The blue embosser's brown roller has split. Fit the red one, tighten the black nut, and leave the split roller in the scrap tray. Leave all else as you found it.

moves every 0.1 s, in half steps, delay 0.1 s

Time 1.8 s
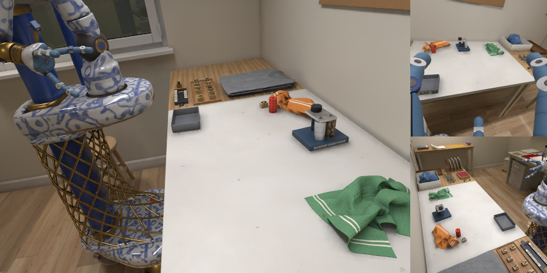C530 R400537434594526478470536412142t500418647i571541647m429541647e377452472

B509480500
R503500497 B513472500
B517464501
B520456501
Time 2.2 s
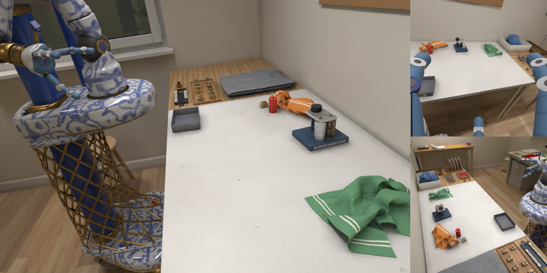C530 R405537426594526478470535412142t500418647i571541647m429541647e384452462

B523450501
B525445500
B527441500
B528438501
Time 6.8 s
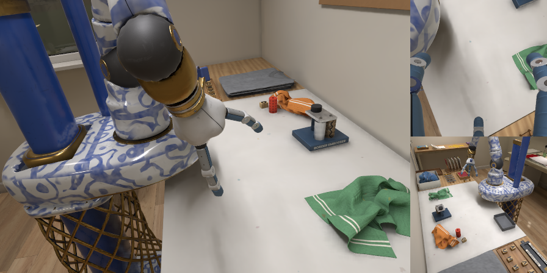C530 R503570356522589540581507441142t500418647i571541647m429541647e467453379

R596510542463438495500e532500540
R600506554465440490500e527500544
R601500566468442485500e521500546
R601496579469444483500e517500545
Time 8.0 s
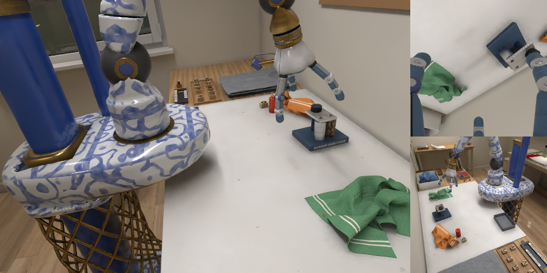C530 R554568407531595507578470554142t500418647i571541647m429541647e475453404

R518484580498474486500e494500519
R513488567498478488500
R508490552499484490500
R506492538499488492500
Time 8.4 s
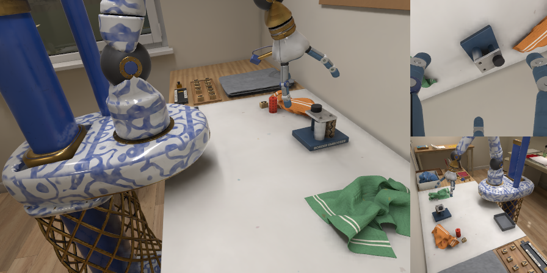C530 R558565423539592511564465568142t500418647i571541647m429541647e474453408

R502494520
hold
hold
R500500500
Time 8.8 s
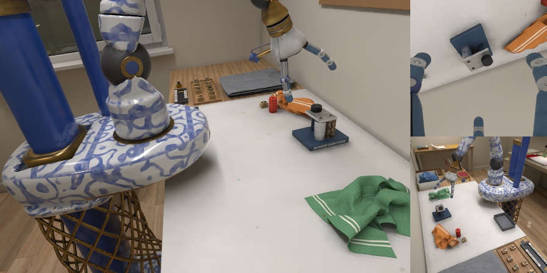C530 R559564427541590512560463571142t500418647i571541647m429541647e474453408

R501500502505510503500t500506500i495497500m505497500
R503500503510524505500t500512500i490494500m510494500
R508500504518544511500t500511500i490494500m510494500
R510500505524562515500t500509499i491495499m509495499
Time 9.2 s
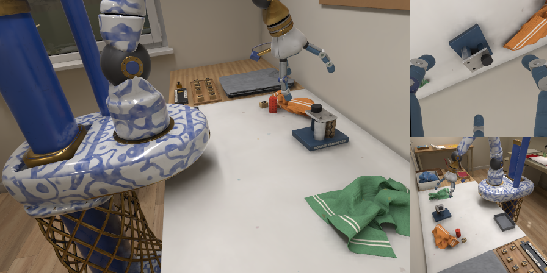C530 R559564428539591512573461556127t500429647i562536647m438536647e475453410

R515498506526576517500t500506500i491495500m509495500
R515498508529582518500t500505500i490495500m510495500
R515500508528584516500t500506500i490494500m510494500
R515500506526586517500t500507500i490494500m510494500
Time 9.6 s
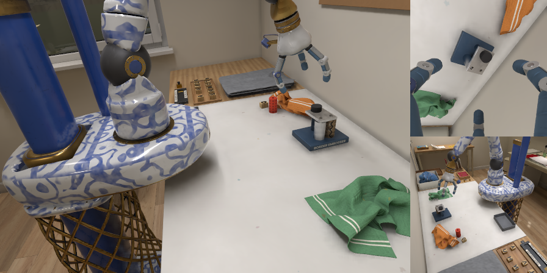C530 R562564429533594510594467499105t500436647i551530647m449530647e478455416

R513498506525588517500t500508500i490494500m510494500
R513498508524586515500t500508500i490494500m510494500
R515500508521586514500t500508500i490494500m510494500
R515500508519588515500t500508500i490494500m510494500
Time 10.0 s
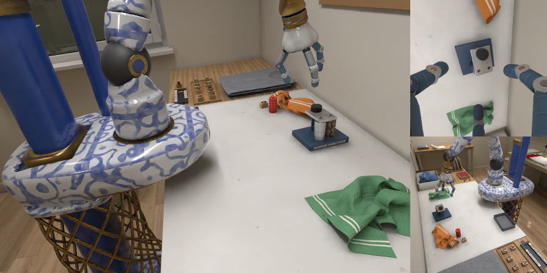C530 R565564431526596508576485437081t500446647i539523647m460523647e481459423

R515498508519588515500t500509500i489494500m511494500
R515498508517588513500t500509500i490494500m510494500e515526546
R515500508515588514500t500512500i495497500m505497500e515528548
R514500510514590512500t500512500i496498500m504498500e516530543
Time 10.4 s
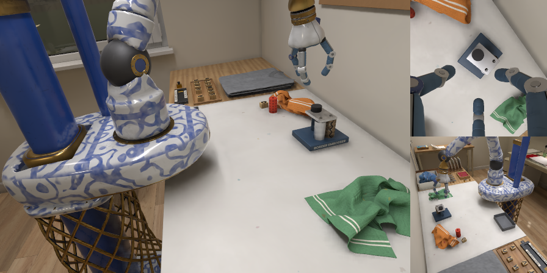C530 R568564433518598505523501403057t500457647i529516647m471516647e485464432

R513498508514590510500t500512500e515530539
R513498508512590511500t500509497i486492495m514492495
R513500508510588511500t500502500i499500500m501500500
R515502508508590510500t500501500
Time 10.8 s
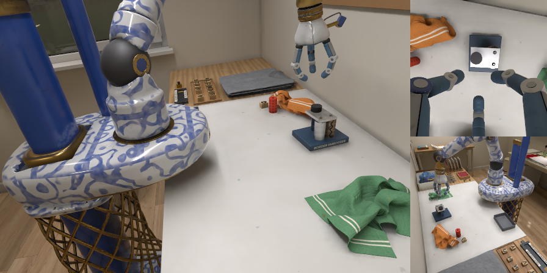C530 R570564434512599504458508409036t500469645i521512645m479512645e488471440

R515508508506590511500
R513520508506590511500
R515544508503590510500
R515568506501588508500i501500500m499500500
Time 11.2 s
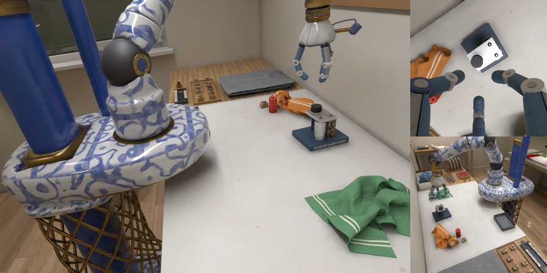C530 R573568436505600501411505454045t500469646i526516647m474516647e494481447

R513582506500576506500
R509582503499558504500
R504570501501534502500
R501556502500514500500
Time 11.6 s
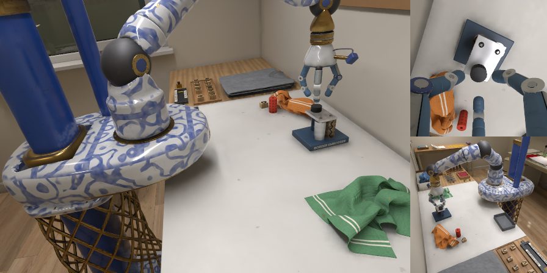C530 R575585437500600500400500496046t500469646i527516647m473515647e501493452

R500538500e508522510
R500522500e504514507
R500508500e501504502
Re500502500
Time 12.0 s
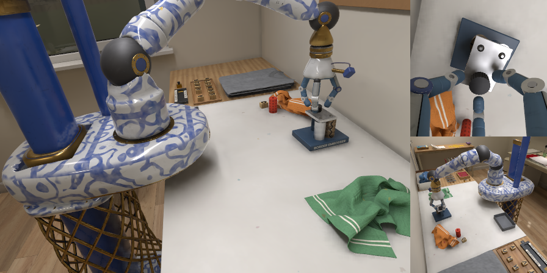C530 R575591437500600499400500498046t500469646i527516647m473515647e502496453

hold
R500500500
Rt500502500i497498500m503498500
R499500498t500504500i495497500m505497500
R499502496
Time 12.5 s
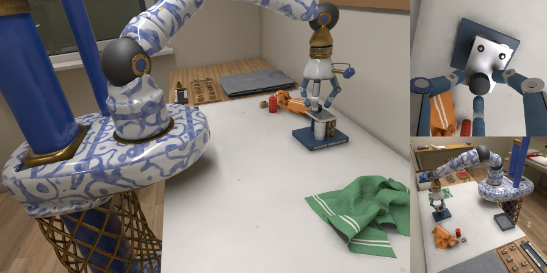C530 R575591437500600500400500497042t500470646i525514647m475514647e502496453

Rt500504501i495497500m505497500
Rt500504501i495497500m505497500
Rt500505500i495497500m505497500
Rt500506500i495497500m505497500
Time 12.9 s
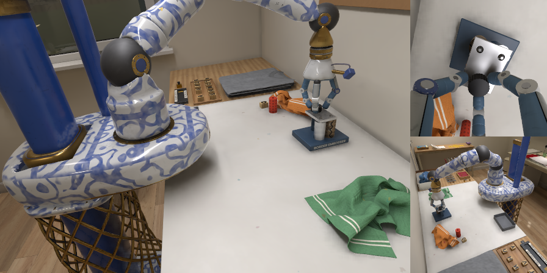C530 R575591437500600500400500497031t500476647i519511647m480511647e502496453

Rt500506500i499500500m500500499
Rt500505500i500500499m500500499
Rt500506497i491495495m510495495
Rt500510494i483490491m518490491
R498500501500498500500t500511494
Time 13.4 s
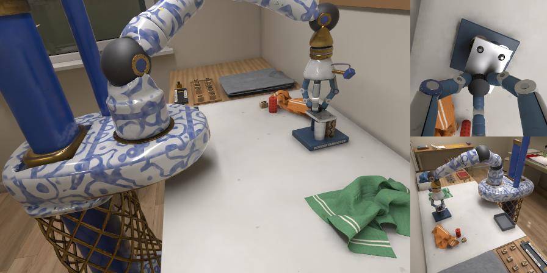C530 R575591437500600500400500497026t500479647i518511646m481511646e502497453

R500498500500478500500m517491492
R500498500501454502500
R500498500501426502500
R500498500501404502500
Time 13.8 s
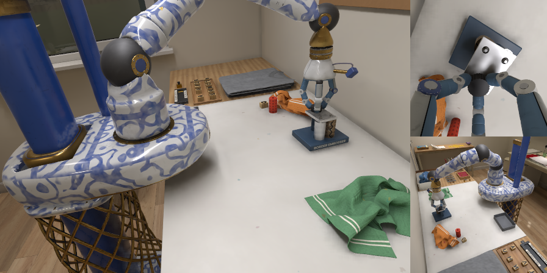C530 R575591437500600500406500467026t500479646i518510646m482510646e503494451

R499498498501394502500t500512495i483491492m517491492
R499498498499392503500t500513494i481490491m519490491e504480480
R500500500498390501500t500515493i480489489m521489489
R498500501501390502500t500516492i479488488m523489488
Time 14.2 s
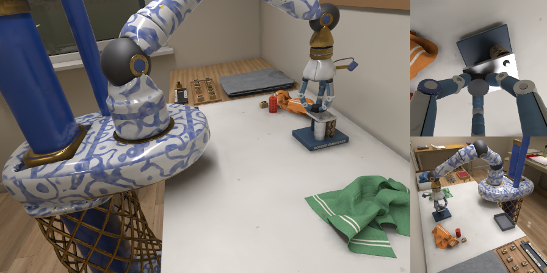C530 R575591437500600500457500410025t500479646i517510646m481510647e504490446

R497500499501392502500
R499500498499392503500
R499500498499392503500
R499500498501390502500e508488474
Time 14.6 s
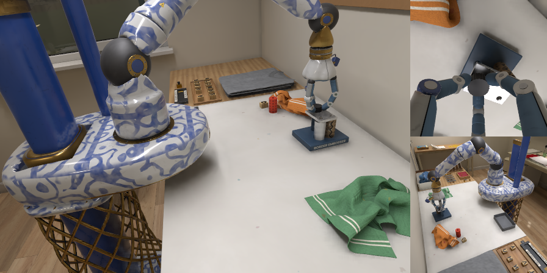C530 R575591437500600500534499406025t500479646i518510646m482510647e506486440

R497500499501390502500
R497502499499392503500
R497502499499392503500
R497502499499392504500
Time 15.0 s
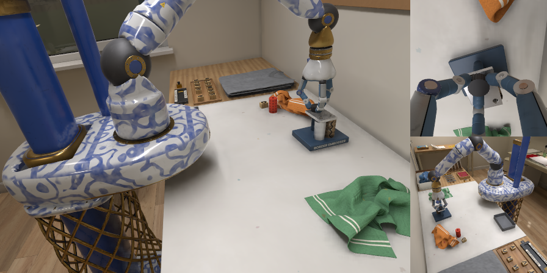C530 R575591437501600500591499459025t500480646i518510646m482510647e507483434

R499502498499390504500
R497502499499390503500
R498502501501390502500
R498502501501392502500
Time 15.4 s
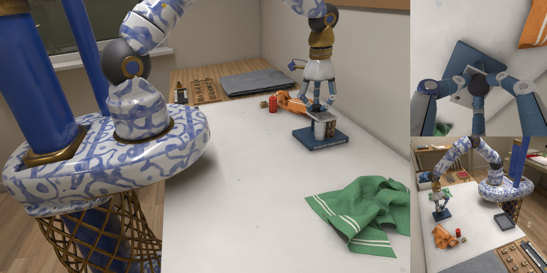C530 R575591437501600500593499537025t500480646i517510646m482510647e510481427

R498502501499392503500
R498504501499392503500e509500476
R498504501499390503500
R498504501499392503500
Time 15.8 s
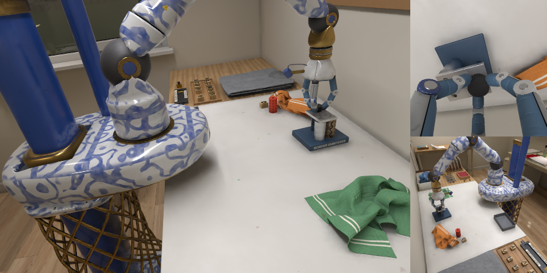C530 R575590437501600500539500592025t500479646i517510646m481510647e511480421

R498504501499392503500
R498504501501392504500
R498504501501390502500
R498504501499390503500
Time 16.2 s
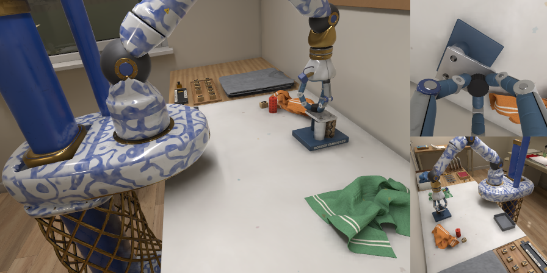C530 R575590437500600500461500592025t500479646i517510646m481510647e514480414

R497504503499392503500e510504478
R497504503501392502500t500516493i480489489m523491488
R497504503501392502500
R497506503501390502500
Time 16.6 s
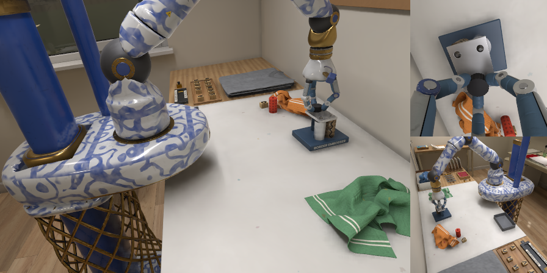C530 R575590437500600500407500537025t500479646i518509646m482510646e516481408

R497506503501390502500
R497506503501396502500
R495506504501414502500i478491489m521490489e511514469
R495506504501436502500e512516465
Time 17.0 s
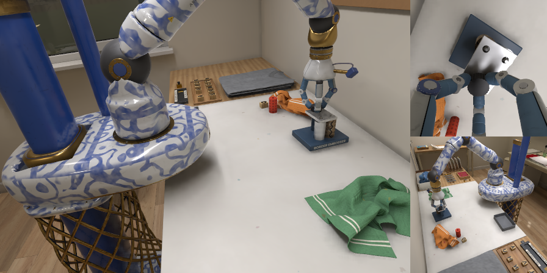C530 R575590436500600500406500465025t500479646i519509646m483511646e518483401

R495506504501464502500
hold
Ri477491488m519489489
hold
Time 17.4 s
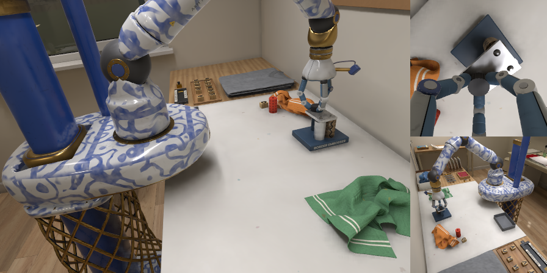C530 R575590436500600500413500451025t500479646i519509646m483510646e519484398

R500500500500500500500
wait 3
R500500500500500500500
hold
Ri477491489m520487489
hold
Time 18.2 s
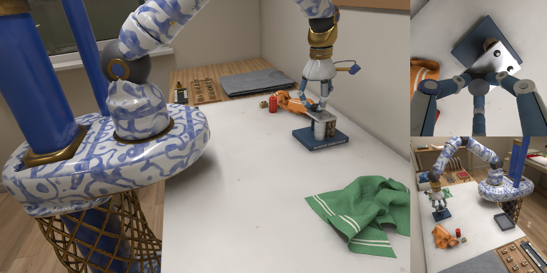C530 R575590436501600500413500450025t500480646i518510646m483511646e519484398

Rt500515493i478491489m519488489
R498502501500502500500t500507497i489496496m510494496
R495506504501504502500t500499500i500499500m501500500
R495506504501504502500i501500500m500501500e505508490
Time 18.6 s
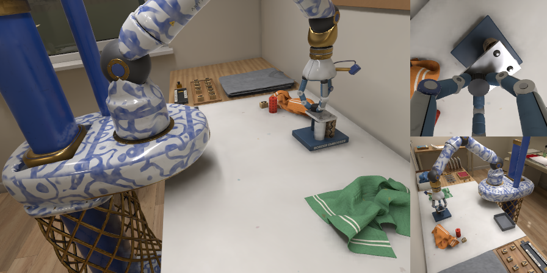C530 R575590437500600500413500452027t500478646i520510647m483511647e519484398

R495506504501504502500t500499500i501501500m498501500e506510485
R496504501500506500500t500499500i500501500m497502500e503506491
R498502501500510500500t500498500i501502500m496502500e499500498
R498502501500522500500t500495500i503504499m494503500
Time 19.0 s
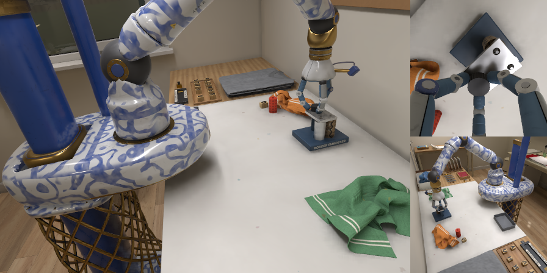C530 R575590437500600500411500455032t500476646i522510647m481512647e519485396

R500502500500540500500t500494500i504505499
R500500500500564500500t500494500
R500500500500588500500t500495500i503504500
R500500500499602498500t500499500i500501500
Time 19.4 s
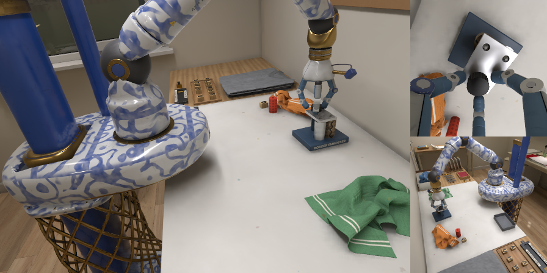C530 R574591437500600500400500498043t500469646i525515646m476514647e518484400

R502498499499608498500t500502500i499499500
R499498498499608498500t500503500
R499500498499608498500t500505498i494496498m507495497
R500500500500608500500t500511496i486492494m515491493
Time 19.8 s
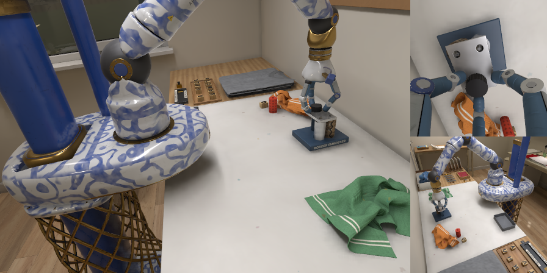C530 R574591437500600500428500570039t500472646i524514646m477514646e516481406

R500498500500608500500t500502500i498499500m503498499
R502498499499608498500t500505499i495497498m506497498
R499498498499608498500t500500501i503501501m499498500
R499500498499608498500t500501500i501500501m500497500
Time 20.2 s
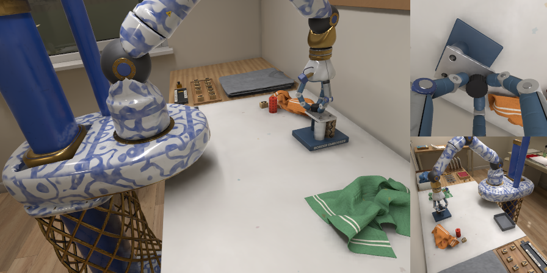C530 R575591437500600500499500600029t500476645i518510644m482513645e514480412

R499500498500606500500i502502502m499497501
R499498498500608500500t500500501i502501502m499498501
R500498500499608498500t500499501i502501501
R500498500499608498500t500496501i504502501m496502501
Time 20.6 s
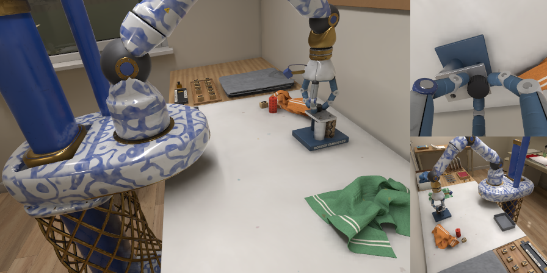C530 R575591437500600500570500571032t500475646i521512646m479512646e512480419

R498498501499608498500m495502501
R500498500499608498500m495503500
R500500500501608497500m498501500
R500500500501606497500m501500500e488506535
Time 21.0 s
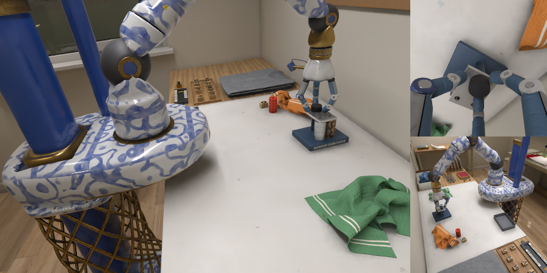C530 R575591437500600500600500500040t500472647i524514646m475515647e510481425

R500500500499606498500
R500498500499608498500
R499498498499608498500
R499498498501608497500
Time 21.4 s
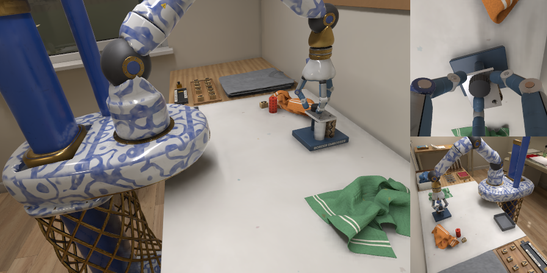C530 R575591437500600500570500429040t500472647i524514646m476514647e508482432

R500500500501606497500
R500500500499606498500
R500500500499608498500
R500498500499608498500
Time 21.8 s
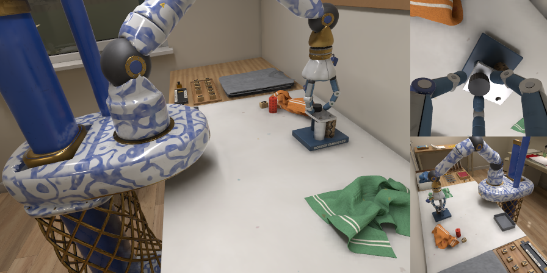C530 R575591437500600500490500401040t500472647i524514646m476514647e506485438

R500500500501608497500
R500498500501608497500
R500498500499608498500
R498500501499606498500e491526537
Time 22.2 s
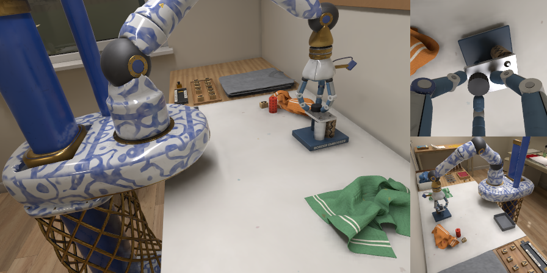C530 R575591437500600500428500430040t500472647i524514646m476514647e504488444

R500500500501606497500
R500498500501594497500
R500498500500572500500e495520523
R500500500500544500500
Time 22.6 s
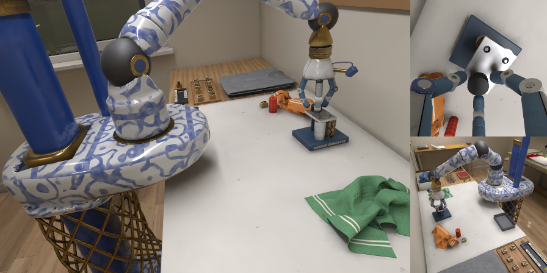C530 R575590437500600500401500490040t500472647i524514646m476514647e503493450

R500502500500518500500
R500500500500504500500
hold
Rm501499500
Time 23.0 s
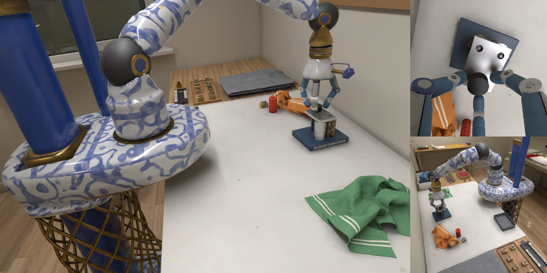C530 R575591437500600500400500498040t500472647i524514646m476514647e502493451

Rt500505500i496498500m505497500
R499500498500498500500
Rt500505500i496498500m505497500
R500500500500496500500t500505500i496498500m505497500
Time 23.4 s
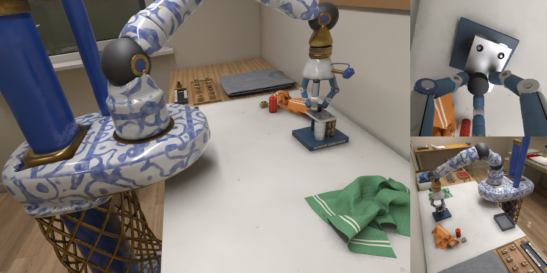C530 R575591437500600500400500497031t500476647i521512647m480511647e503493451

R500500500500494500500t500500499i496498500m505497500
R500500500500490500500t500501499i499499499m502499499
R500500500500476500500t500506498i493496497m508495496
R500500500500460500500t500512496i487492494m513492493
